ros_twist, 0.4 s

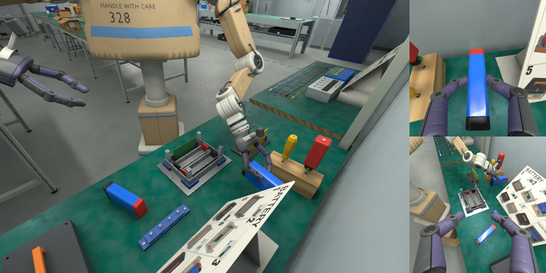R 444 -100 382, -19 74 -64, 97 25 0, 51, tips 0 -34 146, 0 33 147. L 505 376 125, 65 40 -64, 53 -85 0, 28, tips 0 21 146, 0 -23 146. Base. Camera 861 142 578, -77 9 -63, 11 99 2

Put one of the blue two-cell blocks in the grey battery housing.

right_twist: {linear: {x: 0.000, y: 0.001, z: 0.000}, angular: {x: 0.00, y: 0.00, z: 0.00}}
right_gripper: {position: 0.051}
right_thumb: {thumb_x: 0.000, thumb_y: 0.000, thumb_z: 0.000}
right_index: {index_x: 0.000, index_y: 0.000, index_z: 0.000}
left_twist: {linear: {x: -0.048, y: -0.056, z: 0.110}, angular: {x: 0.00, y: 0.00, z: -0.71}}
left_gripper: {position: 0.014}
left_thumb: {thumb_x: 0.000, thumb_y: 0.000, thumb_z: 0.000}
left_index: {index_x: 0.000, index_y: 0.000, index_z: 0.000}
cmd_vel: {linear: {x: 0.000, y: 0.000}, angular: {z: 0.000}}
